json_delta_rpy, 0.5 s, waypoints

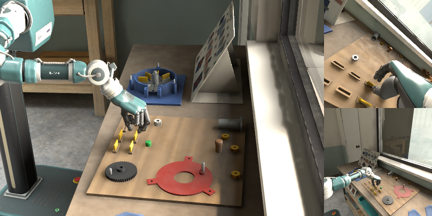R 596 -344 58, 0 0 -100, 99 11 0, 16, tips 15 31 125, 24 62 125, 7 62 125, -10 41 66, -21 40 59. Base. Camera 1097 -1705 906, -25 84 -47, 96 27 -3

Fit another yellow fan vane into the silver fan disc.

{"arm": {"position": {"x": -0.2, "y": -0.9, "z": -21.3}, "rotation": {"roll": -0.4, "pitch": -0.6, "yaw": 0.5}, "grip": 0.08, "thumb": {"thumb_x": 0.0, "thumb_y": 6.0, "thumb_z": 0.0}, "index": {"index_x": 0.0, "index_y": -4.0, "index_z": 0.0}, "middle": {"middle_x": 0.0, "middle_y": -5.0, "middle_z": 0.0}, "ring": {"ring_x": 0.0, "ring_y": 0.0, "ring_z": -0.4}, "little": {"little_x": 0.0, "little_y": 0.1, "little_z": -0.5}}}
